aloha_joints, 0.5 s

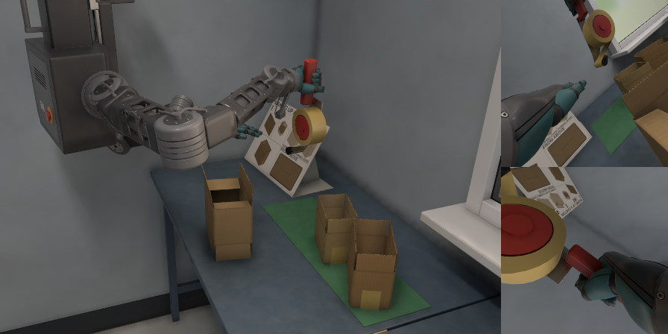R joints 121 91 -114 120 36 -19 -31, 604 -411 1315, 91 -40 -8, 40 92 -1, 0, tips 33 67 102, 18 38 74, 5 35 69, -9 31 67. L joints 26 5 -58 116 -7 -76 36, 450 -136 1046, 33 -18 -93, -81 45 -37, 30, tips 55 -104 75, 26 -143 97, 5 -154 102, -17 -145 97. Torso joints 430. Base. Camera -314 -1404 1652, 50 76 -41, 84 -55 1
[0.458, 0.079, -1.015, 2.024, -0.131, -1.329, 0.633, 0.31, 0.055, -0.104, 0.075, 0.026, -0.143, 0.097, 0.005, -0.154, 0.102, -0.017, -0.145, 0.097, 2.118, 1.588, -1.991, 2.094, 0.631, -0.331, -0.547, 0.00, 0.033, 0.067, 0.102, 0.018, 0.038, 0.074, 0.005, 0.035, 0.069, -0.009, 0.031, 0.067, 0.430, 0.000, 0.000, 0.000]

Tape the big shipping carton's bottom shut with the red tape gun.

[0.458, 0.080, -1.015, 2.025, -0.130, -1.329, 0.632, 0.31, 0.055, -0.104, 0.075, 0.026, -0.143, 0.097, 0.005, -0.154, 0.102, -0.017, -0.144, 0.098, 2.118, 1.586, -1.990, 2.094, 0.645, -0.336, -0.554, 0.00, 0.030, 0.073, 0.099, 0.017, 0.037, 0.067, 0.005, 0.036, 0.067, -0.008, 0.030, 0.064, 0.430, -0.079, 0.016, -0.115]
